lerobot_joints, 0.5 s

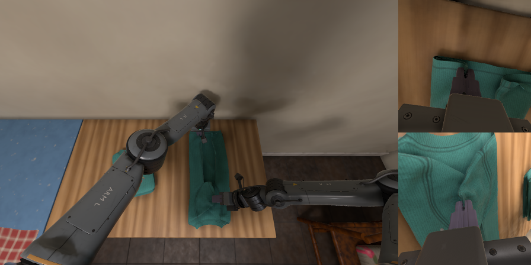R joints 62 51 -124 122 -12 -17 -48, 230 -76 44, -1 62 -79, 0 79 62, 3. L joints 70 -14 -109 25 -66 -1 133, 570 -1 32, 6 5 -100, 0 -100 -5, 4. Torso joints 646. Base. Head 0 66. Camera 220 0 816, 41 0 -91, 0 -100 0
{"right_j1.pos": 61.8, "right_j2.pos": 51.2, "right_j3.pos": -123.9, "right_j4.pos": 122.2, "right_j5.pos": -12.3, "right_j6.pos": -17.1, "right_j7.pos": -48.5, "right_grip.pos": 3, "left_j1.pos": 69.9, "left_j2.pos": -14.1, "left_j3.pos": -109.1, "left_j4.pos": 25.3, "left_j5.pos": -65.9, "left_j6.pos": -0.9, "left_j7.pos": 133.3, "left_grip.pos": 4, "t1.pos": 646.4, "forward.pos": 0.0, "left.pos": 0.0, "turn_left.pos": 0.0, "pan.pos": 0.0, "tilt.pos": 65.9}

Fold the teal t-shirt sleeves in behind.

{"right_j1.pos": 60.6, "right_j2.pos": 51.3, "right_j3.pos": -124.4, "right_j4.pos": 120.8, "right_j5.pos": -10.6, "right_j6.pos": -16.5, "right_j7.pos": -50.5, "right_grip.pos": 0, "left_j1.pos": 68.7, "left_j2.pos": -18.4, "left_j3.pos": -115.6, "left_j4.pos": 17.7, "left_j5.pos": -64.7, "left_j6.pos": 6.2, "left_j7.pos": 133.3, "left_grip.pos": 0, "t1.pos": 646.3, "forward.pos": -0.2, "left.pos": -0.2, "turn_left.pos": 0.0, "pan.pos": -0.1, "tilt.pos": 65.9}
